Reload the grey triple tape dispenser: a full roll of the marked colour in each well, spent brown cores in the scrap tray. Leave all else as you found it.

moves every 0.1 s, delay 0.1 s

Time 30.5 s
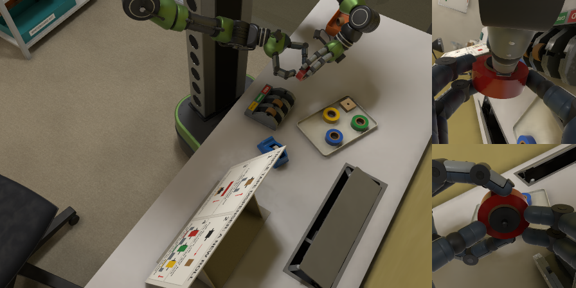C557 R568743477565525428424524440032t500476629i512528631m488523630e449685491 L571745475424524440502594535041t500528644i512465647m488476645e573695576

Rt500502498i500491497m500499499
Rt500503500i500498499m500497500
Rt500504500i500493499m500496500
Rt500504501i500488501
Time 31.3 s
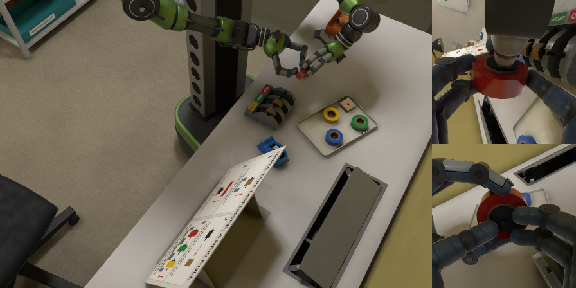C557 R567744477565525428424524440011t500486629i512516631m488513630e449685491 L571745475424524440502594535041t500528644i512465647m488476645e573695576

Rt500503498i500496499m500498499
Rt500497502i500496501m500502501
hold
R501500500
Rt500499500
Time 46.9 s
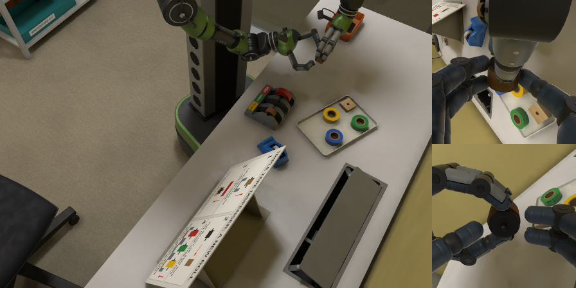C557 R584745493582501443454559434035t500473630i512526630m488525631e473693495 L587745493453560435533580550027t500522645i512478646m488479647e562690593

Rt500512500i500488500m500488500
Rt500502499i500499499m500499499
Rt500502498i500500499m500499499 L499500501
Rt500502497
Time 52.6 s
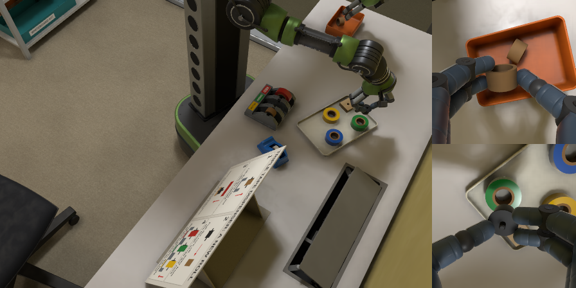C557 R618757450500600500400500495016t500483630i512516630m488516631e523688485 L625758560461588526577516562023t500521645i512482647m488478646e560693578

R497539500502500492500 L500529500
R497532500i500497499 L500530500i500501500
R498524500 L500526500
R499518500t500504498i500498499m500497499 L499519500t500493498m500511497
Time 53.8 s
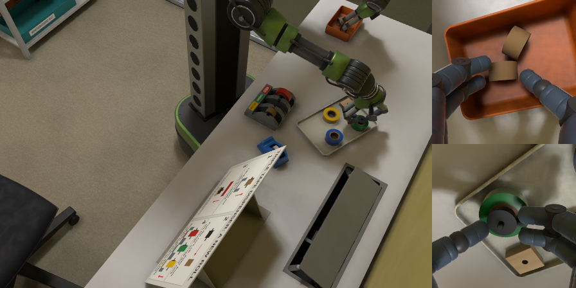C557 R618772450508600502400508495030t500475630i512523631m488523631e524687484 L625771560461588527578516561034t500526645i512478646m488473647e562693577

hold
Li500498500
hold
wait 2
R499500501 L499498501
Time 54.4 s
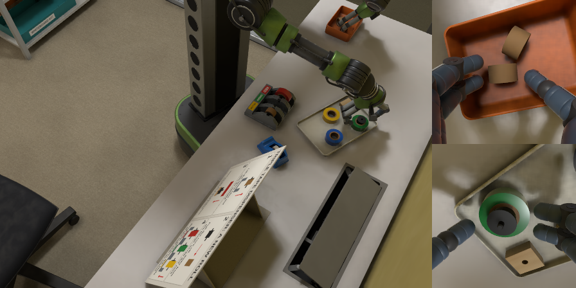C557 R618772450508600502400508495056t500463635i512536636m488536636e524687484 L625770560461588527578516561042t500530645i512471647m488471647e562693577

R500502501500500502500 L499488501
R500504501499500504500 L499478500t500505500i500496500m500495500
R501504500499500506500 L497473496498499500500t500510500i500490500m500490500
R500506500498500507500 L495475490497498501500
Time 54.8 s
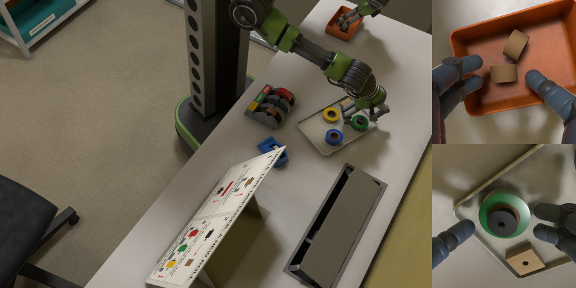C557 R619773450506600502400506495056t500463635i512536636m488536636e525687484 L625767560461588526578516561046t500532645i512469647m488469647e562693577

R501510500 L491478483495497502500
R500514501 L488481476493496504500m500497500
R499512501 L485483470491495505500
Rt500504495i500496495m500496495 L482484466490494505500
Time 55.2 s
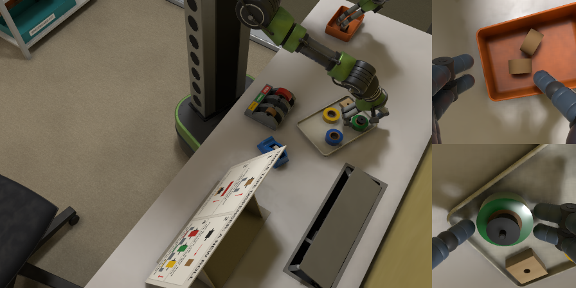C557 R619776450500600500400500495056t500463635i512536636m488536636e529685482 L623760555459589520575521562061t500540645i512461647m488462647e561693579

Rt500512495i500488495m500488495 L481486465489493506500
R499500500500500500500i500488496m500488496 L480487464488493506500
Rt500501501i500500501m500500501 L479488464488493507500
R499498500t500505499i500498500m500498500 L479489464487493507500
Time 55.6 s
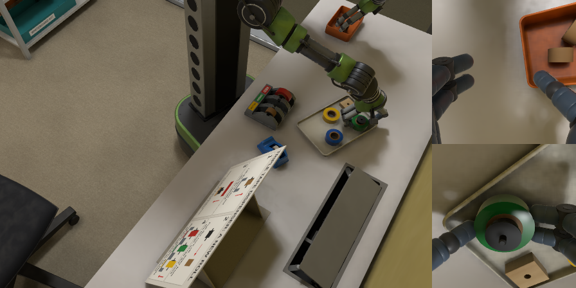C557 R619778450500600500400500495047t500467632i512530632m488531633e530684482 L617756543453588507570532564061t500540645i512461647m488461647e562693579

R499491500t500511497i500495499m500495499 L478490464487493508500
R499484500t500512496i500493498m500493498 L478491464487493509500
R499477500t500510496 L477491464487493509500
R498475500i500492497m500492497 L477491464487493510500
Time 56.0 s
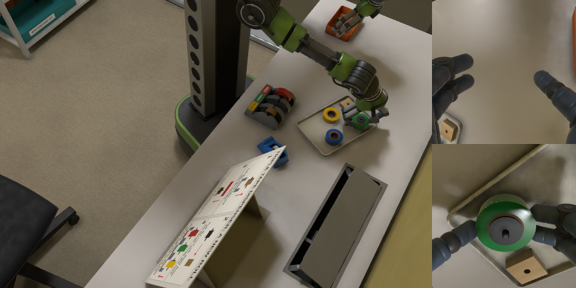C557 R619775450500600500400500495046t500468632i512532633m488532633e529685482 L611753532446584492562546564061t500540645i512461647m488461647e563693580

R493471498495500498500 L477492464487493510500
R485470496489499496500 L478492464487493511500
R467473492479498493500 L478493464487493512500
R449478489469496491500 L478493464487493512500
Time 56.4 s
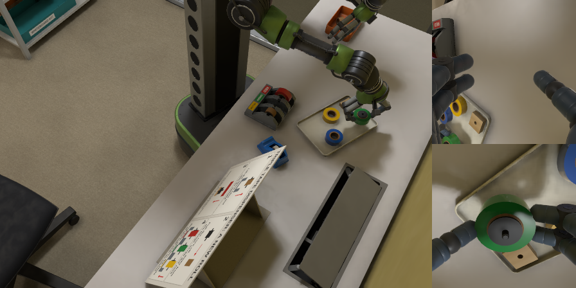C557 R617767449503600494400502495046t500468631i512531632m488531633e523688485 L604751520439575477552561561061t500540645i512461647m488461647e564693580

R432482488462493490500 L477493464487493513500
R422482491457490489500 L477492464487492514500
R418480498455486489500 L478492464487492514500
R419478507455483490500 L479491464487493515500
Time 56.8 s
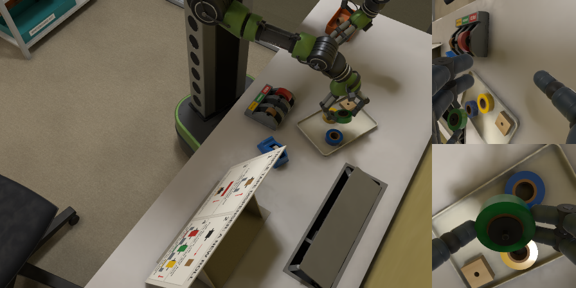C557 R597761444515589458402510485046t500468631i512531632m488531633e498695497 L597748508431562462538575555061t500540645i512461647m488461647e566694579

R423476518455481490500 L480491464487493515500
R428475529456480490500 L480490465488494515500
R439475543459480486500 L480490465488494515500
R451477554464480483500 L479490466489495516500
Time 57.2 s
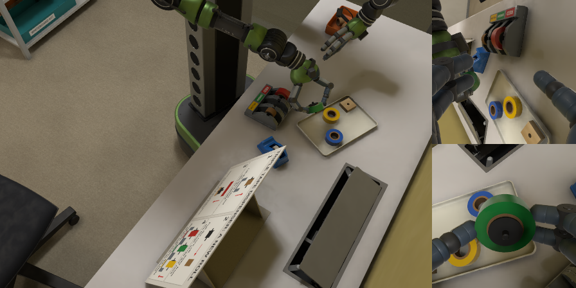C557 R575753449535560428408508462046t500468631i512531632m488531633e467692509 L591745496426545450522586546061t500540645i512461647m488461647e568694577

R475482559475484480500 L478491467490495515500
R497488555488489480500 L477492470491496513500
R509490545496494483500 L479495475494497509500
R512490535500496487500 L482498481496499506500
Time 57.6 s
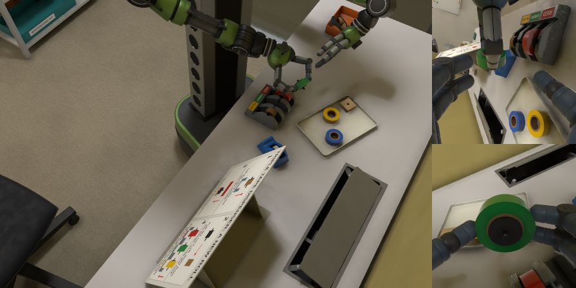C557 R569747468559530425419517443046t500468631i512531632m488531633e450686501 L583742485423527442505593537061t500540645i512461647m488461647e571695576

R508492524501497492500 L488499488
hold
hold
hold
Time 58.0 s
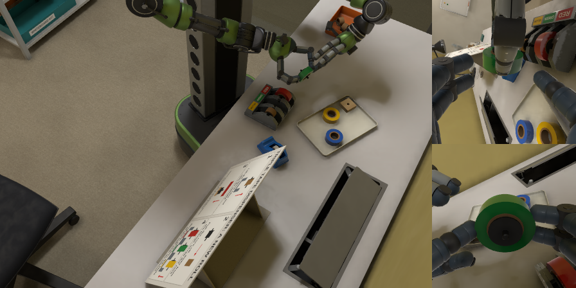C557 R571745473563527427422522441046t500468631i512531632m488531633e451686496 L580742482422524442502594535061t500540645i512461647m488461647e572695575

R499499501500500499500
hold
hold
R500500501
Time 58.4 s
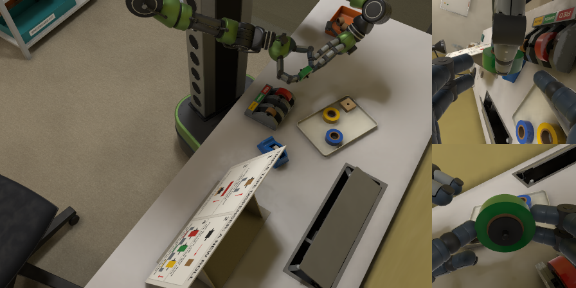C557 R571745474563526427422523441046t500468631i512531632m488531633e451686496 L580742482422524442502594535061t500540645i512461647m488461647e572695575

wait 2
L488503491500499500500
Rt500513495i500490497m500490497 L477506483501498500500
Rt500514495 L472508479
Rt500514494i500489496m500489496 L475507482
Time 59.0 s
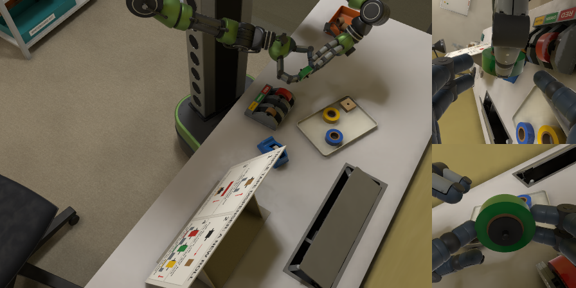C557 R571745474563526427422523441046t500468631i512531632m488531633e451686495 L578742480423524441502594535061t500540645i512461647m488461647e572695575

L484504489500499500500
hold
hold
hold
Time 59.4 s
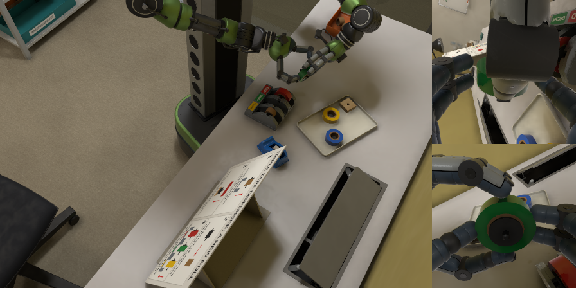C557 R571745474563526427422523441045t500469631i512531632m488531632e451686495 L572744475423524440502593536061t500540645i512461647m488461647e574695575

hold
Lt500496500i500504500m500504500
Lt500493500i500506500m500506500
Li500505500m500505500
Lt500498500
